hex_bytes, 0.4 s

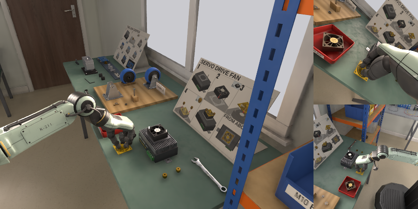R -141 566 663, 0 100 0, 84 0 54, 5, tips 19 45 149, 30 67 150, 7 70 150, -13 49 70. Camera 592, 0 50 86, 100 0 0

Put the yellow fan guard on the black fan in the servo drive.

7FD7FF595800800800FFF8008008008008008008008008007FF81D7EF
